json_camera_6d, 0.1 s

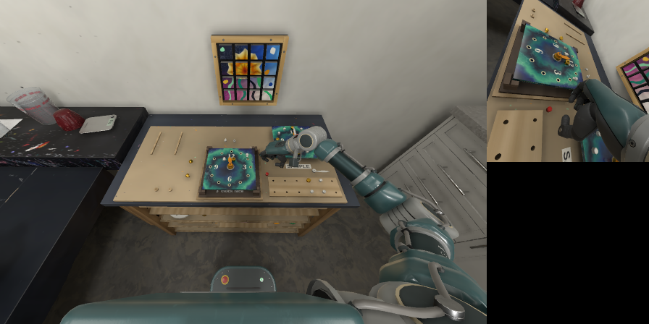R 122 7 705, 0 59 81, -87 -40 28, 17, tips 17 24 106, 17 68 108, 6 44 74, -10 40 66, -21 39 59. Base. Head 0 54. Camera 1455, 0 -59 -81
{"arm": {"position": [0.122, 0.007, 0.705], "rotation": [-0.486, 0.708, -0.513, -0.874, -0.395, 0.282], "gripper": 0.017, "thumb": [0.017, 0.024, 0.106], "index": [0.017, 0.068, 0.108], "middle": [0.006, 0.044, 0.074], "ring": [-0.010, 0.040, 0.066], "little": [-0.021, 0.039, 0.059]}, "base": [0.000, 0.000, 0.000], "head": [-0.001, 0.941]}

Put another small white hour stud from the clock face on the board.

{"arm": {"position": [0.085, -0.016, 0.715], "rotation": [-0.252, 0.783, -0.569, -0.968, -0.206, 0.145], "gripper": 0.013, "thumb": [0.018, 0.025, 0.106], "index": [0.018, 0.065, 0.107], "middle": [0.006, 0.044, 0.073], "ring": [-0.010, 0.041, 0.065], "little": [-0.021, 0.039, 0.060]}, "base": [0.000, 0.000, 0.000], "head": [0.000, 0.941]}
